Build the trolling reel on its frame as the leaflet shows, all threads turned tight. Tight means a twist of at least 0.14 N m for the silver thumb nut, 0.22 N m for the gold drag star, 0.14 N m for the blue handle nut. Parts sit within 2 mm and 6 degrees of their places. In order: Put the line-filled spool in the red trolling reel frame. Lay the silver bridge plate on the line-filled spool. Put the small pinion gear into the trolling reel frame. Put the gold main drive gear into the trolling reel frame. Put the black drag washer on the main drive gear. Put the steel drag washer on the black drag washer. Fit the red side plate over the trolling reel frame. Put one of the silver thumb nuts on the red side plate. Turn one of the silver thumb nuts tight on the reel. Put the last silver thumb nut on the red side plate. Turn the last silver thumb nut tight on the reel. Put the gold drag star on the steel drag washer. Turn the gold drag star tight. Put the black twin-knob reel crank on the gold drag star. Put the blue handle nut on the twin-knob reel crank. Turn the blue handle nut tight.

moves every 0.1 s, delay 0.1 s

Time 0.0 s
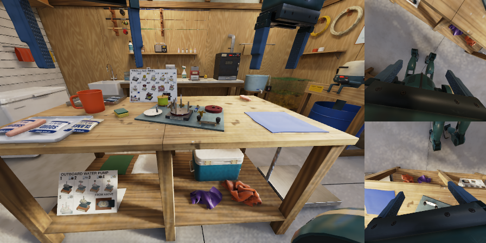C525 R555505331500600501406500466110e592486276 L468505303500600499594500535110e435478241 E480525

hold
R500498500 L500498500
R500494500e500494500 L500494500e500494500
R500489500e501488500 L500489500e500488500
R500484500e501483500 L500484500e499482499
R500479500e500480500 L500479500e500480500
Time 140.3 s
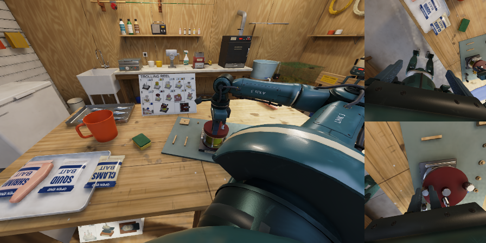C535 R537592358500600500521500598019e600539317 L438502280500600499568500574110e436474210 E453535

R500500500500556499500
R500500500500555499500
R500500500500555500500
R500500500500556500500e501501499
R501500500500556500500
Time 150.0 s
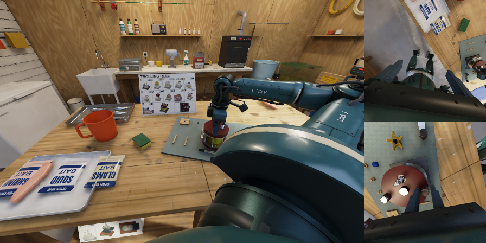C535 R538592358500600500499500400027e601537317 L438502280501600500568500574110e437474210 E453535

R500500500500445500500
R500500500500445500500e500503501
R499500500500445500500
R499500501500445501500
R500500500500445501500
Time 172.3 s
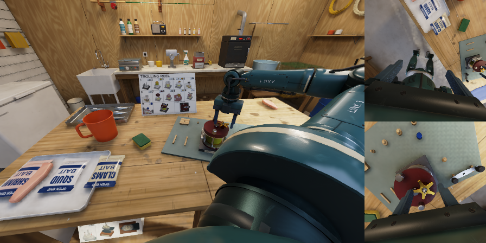C535 R550589367500600500595500470064e601527313 L438502280501600499568500574110e437474210 E453535

R501500500501447500500
R502500500500448500500
R501500501500448500500e501506501
R501500501500447501500
R501500501500447501500
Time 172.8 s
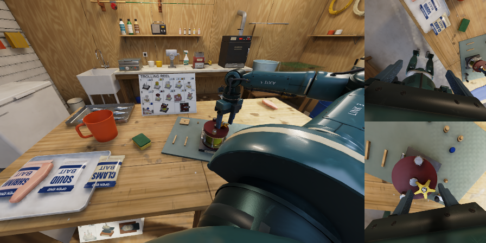C535 R550589368500600500579500561064e602529313 L438502280501600500568500574110e437474210 E453535

R502500502500448500500
R501500502501448500500
R500500502500447501500e501506501
R500499502500447501500
R500499502500447500500
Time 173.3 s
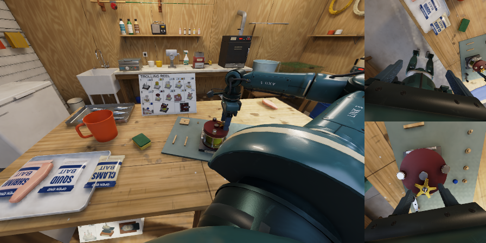C535 R551589368499600500494500600064e602531313 L438502280501600500568500574110e437474210 E453535

R499500502500447500500
R498500501500448500500
R498500501500448501500e500505502
R499500501500447501500
R499500501500455500500
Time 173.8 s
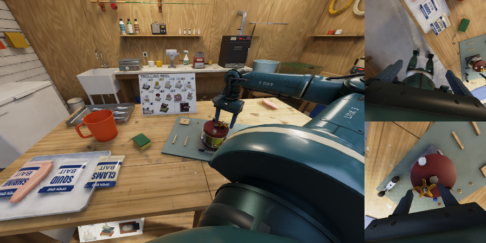C535 R550589369500600500420500560064e602532314 L438502280501600499568500574110e437474210 E453535

R500500500500475500500
R500500500
hold
R500500500500501500460
R500500500500500500460
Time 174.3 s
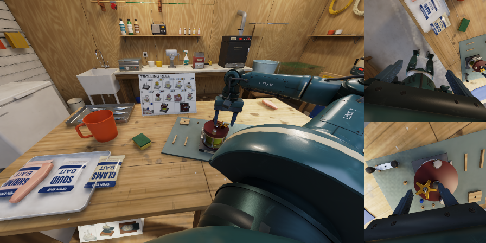C535 R550589369500600500402500522064e601533314 L438502280500600500568500574110e436474210 E453535

R500500500500500500460
R500500500500500500460
R501500500500500500490
R501500500500500500490
R501500500500501499490
hold
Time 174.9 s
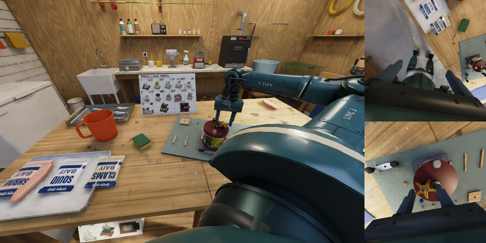C535 R550589369499600500403500522052e601533314 L438502280501600500568500574110e437474210 E453535

R501500500500500500500
hold
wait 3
R501500500500521499500
R502500499500543499500e500498499
R502500499500552499500
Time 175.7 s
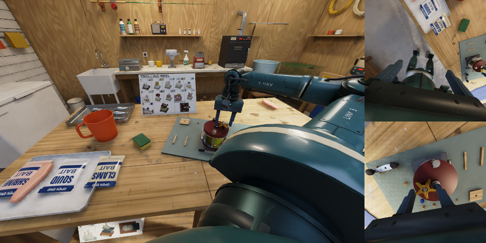C535 R550589369500600500406500533052e601533314 L438502280501600499568500574110e437474210 E453535

R502500499500553499500
R502500498500553499500e501499498
R502500498499553499500
R501500498499553499500
R501500498499553499500
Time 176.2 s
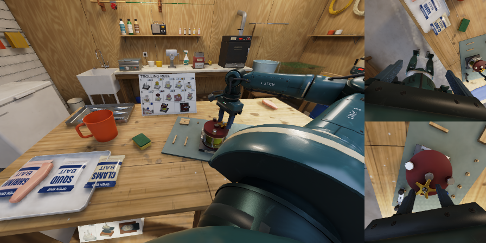C535 R551589369499600501483499599052e602531313 L438502280501600499568500574110e437474210 E453535

R501500498499553499500
R500500498499553500500e500500500
R500500498499553500500
R500500499499553500500
R499500499499553500500
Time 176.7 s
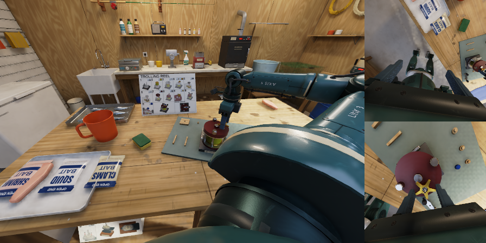C535 R550589368500600501565499576052e602530312 L438502280501600499568500574110e437474210 E453535

R499500499499553500500
R499500499499553500500
R499500500499553500500e499499501
R499500500499553500500
R499500500500553500500
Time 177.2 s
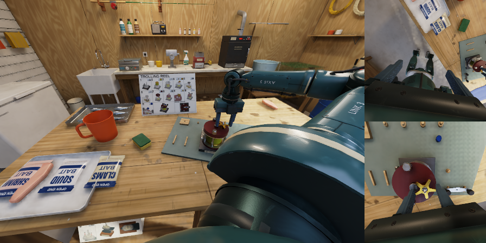C535 R550589367500600500599500490052e601527313 L438502280501600500568500574110e437474210 E453535

R499500501500553500500
R500500501500553500500e499498501
R500500501500553499500
R500500501499553499500
R501500501499553500500
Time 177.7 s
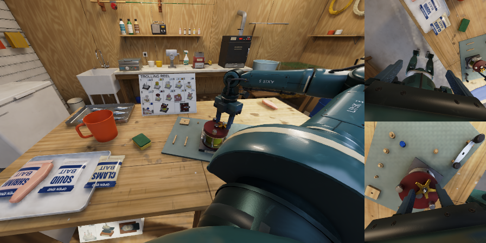C535 R549590368500600500539501408052e600525313 L438502280501600499568500574110e437474210 E453535

R501500501499553499500e499499501
R501500501499553499500
R501500501499549499500
R501500500499531500500
R501500500499512500500
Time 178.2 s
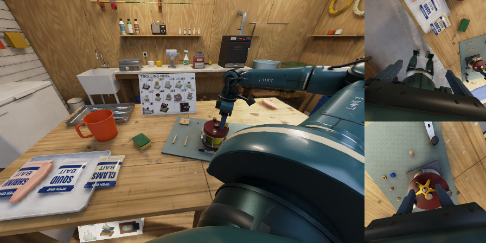C535 R549589369500600501451501413052e599523314 L438502280501600499568500574110e437474210 E453535

hold
hold
R501500499499500500512
hold
hold
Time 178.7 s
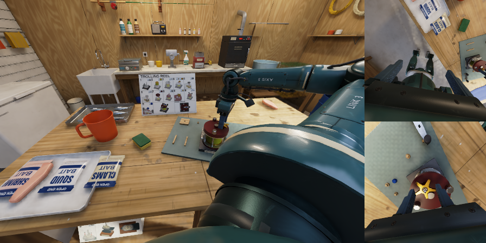C535 R549589369500600500446500416058e599523314 L438502280501600499568500574110e437474210 E453535

hold
R499500500500496500500
R499500500500478500500
R499500499500459501500
R500500498500449501500
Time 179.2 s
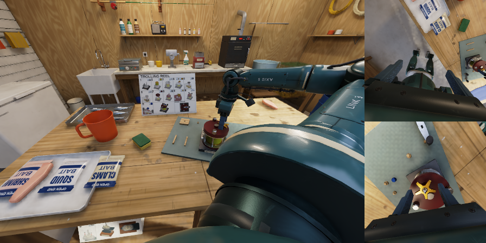C535 R549589369500600500466500406064e599524314 L438502280501600499568500574110e437474210 E453535

R500500498501447501500e502505499
R501500498501447500500
R500500498500448500500
R501500499500448500500e502506500
R501500499500447501500
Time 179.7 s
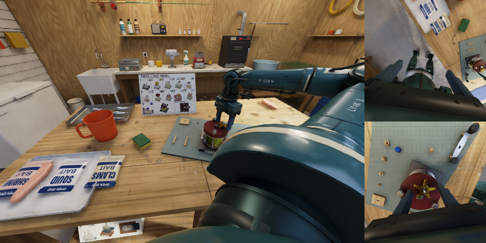C535 R549589368500600500557500418064e600526313 L438502280501600499568500574110e436474210 E453535

R501500499500447501500
R502500499500448500500
R502500500500448500500
R502500500500447500500e502506499
R501500500500447501500
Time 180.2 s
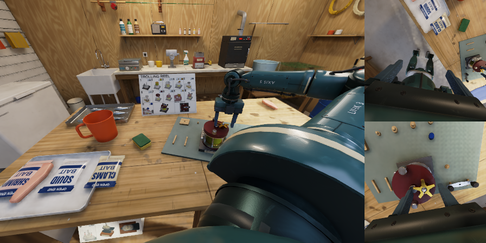C535 R550589367500600500600500501064e601528313 L438502280501600500568500574110e437474210 E453535

R501500500500447501500
R502500501501448501500
R502500501501448500500
R501500502500447500500
R500500502500447500500e500507503
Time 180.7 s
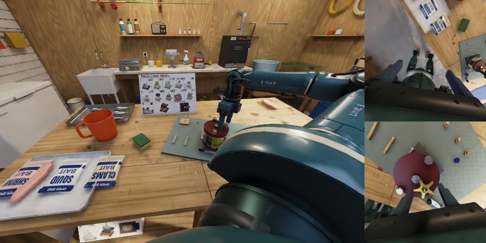C535 R551589368500600500556500583064e601529313 L438502280500600500568500574110e437474210 E453535

R500500502500448501500
R500500502500448501500
R500500501500447500500
R500500501500447500500
R499500502500447500500e500505502
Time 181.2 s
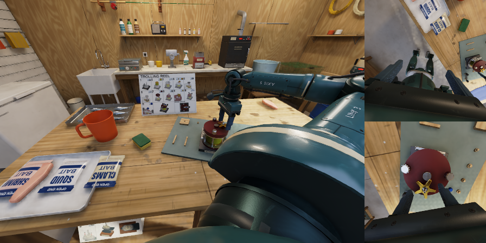C535 R551589369500600500473500596064e602531313 L438502280500600499568500574110e436474210 E453535

R499500502500448501500
R498500501500448501500
R499500500500451500500
R499500500500468500500
hold
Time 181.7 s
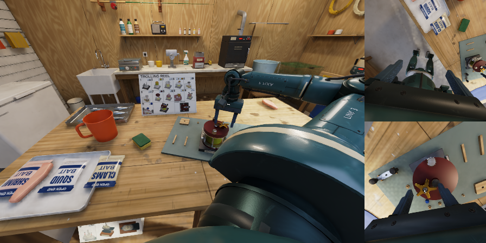C535 R550589369500600500404500528064e601532314 L438502280501600500568500574110e437474210 E453535

hold
R500500500500500500460
R500500500500500500460
R500500500500500500460
R501500500500501500490
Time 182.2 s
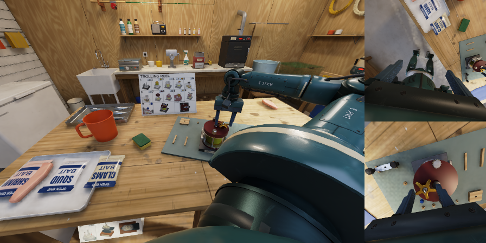C535 R550589369500600500403500524052e601532314 L438502280501600499568500574110e437474210 E453535

R501500500500501500490
R501500500500500500490
hold
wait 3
R501500500500522499500e501503500
R502500500500543499500
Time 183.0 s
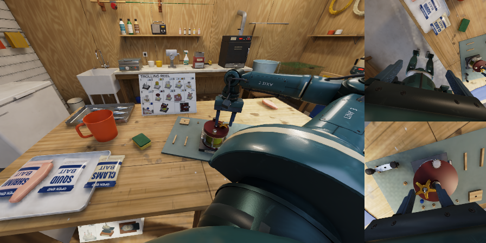C535 R550589369500600500403500524052e601532314 L438502280501600499568500574110e437474210 E453535

R502500499500552499500
R502500499500552499500
R502500499500553499500
R502500498499553499500e500498499
R501500498499553499500
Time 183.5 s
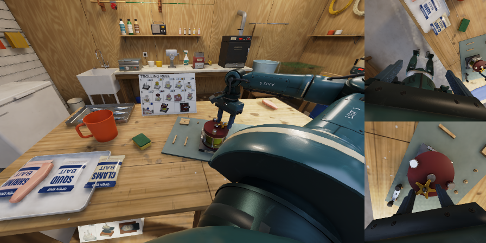C535 R550589369499600501466499594052e602531313 L438502280501600500568500574110e437474210 E453535

R501500498499553499500
R501500498499553499500
R501500498499553499500e500499500
R500500498499553500500
R500500498499552500500
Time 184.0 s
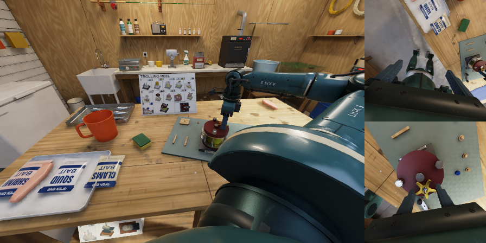C535 R551589368500600501550499586052e602530312 L438502280501600499568500574110e437474210 E453535

R500500499499552500500
R499500499499553500500
R499500499499553500500e499499501
R499500499499553500500
R499500500499553500500
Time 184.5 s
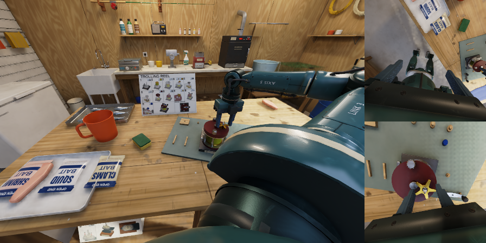C535 R550589367500600501600500499052e601528313 L438502280501600500568500574110e437474210 E453535

R499500500499553500500
R499500500500553500500e499498501
R499500500500553499500
R500500501499553499500
R500500501499552500500
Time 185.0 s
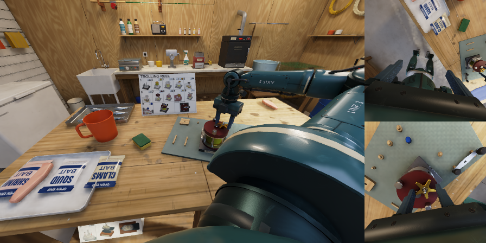C535 R549590368500600501555501417052e600526313 L438502280500600499568500574110e436474210 E453535

R500500501499552499500e498498502
R500500501499553499500
R501500501499553499500
R501500501499549500500
R501500501499532500500
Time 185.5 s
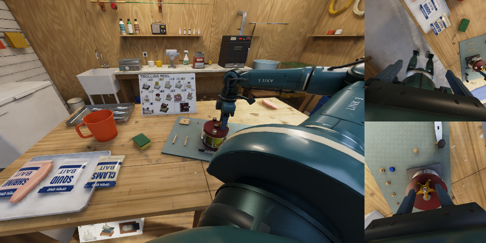C535 R549590369500600501472501404052e599524314 L438502280500600499568500574110e437474210 E453535

hold
hold
hold
R500500500499500500512
hold
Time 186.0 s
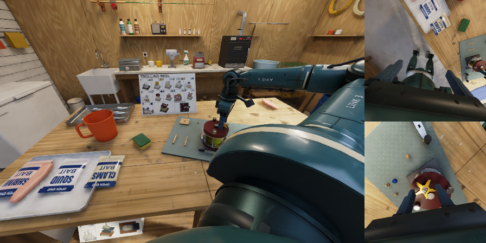C535 R549590369500600501447501415052e599523314 L438502280501600500568500574110e437474210 E453535

hold
R500500499
R500500499500488501500e502504499
R500500499500468501500
R499500499500453500500
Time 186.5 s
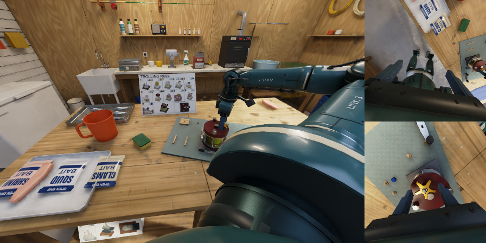C535 R549590369500600500458500409064e599523314 L438502280501600500568500574110e437474210 E453535

R499500498500448500500
R500500498500447501500e503505498
R501500498500447501500
R501500498501447500500
R501500498501448500500
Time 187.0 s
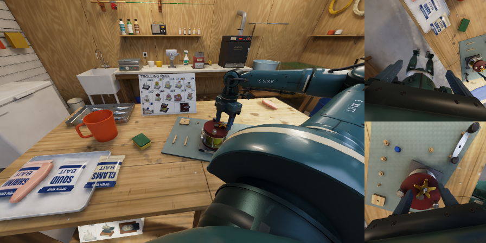C535 R549590368500600500549500413064e600526313 L438502280500600499568500574110e436474210 E453535

R501500499500448500500e502505499
R501500499500447500500
R502500500500447501500
R502500500500448501500
R502500500500448500500
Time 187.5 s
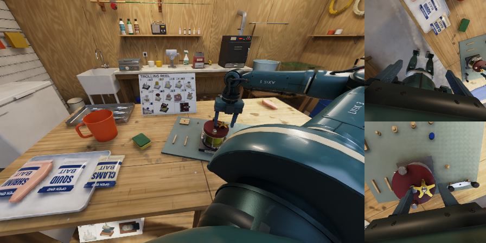C535 R550589367500600500600500500064e601527313 L438502280501600499568500574110e437474210 E453535

R502500500500447500500e502506500
R501500501500447501500
R501500502500447501500
R501500501501448500500
R501499501501448500500
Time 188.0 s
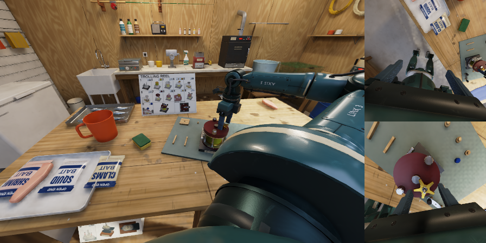C535 R550590368500600500556500583064e602529313 L438502280501600499568500574110e436474210 E453535

R501499502500447500500e501506501
R500500502500447500500
R500501502500448501500
R500501502500448501500
R499500502500447500500
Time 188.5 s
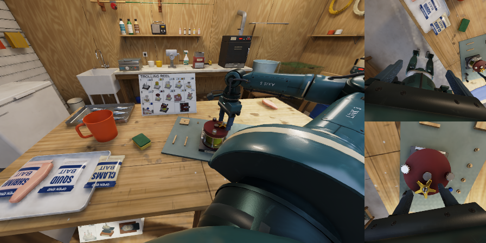C535 R551590369499600500464500593064e602531313 L438502280501600500568500574110e436474210 E453535

R499500501500447500500e499505503
R498500501500447500500
R498500501500448501500
R499499501500459500500
R500500500500479500500
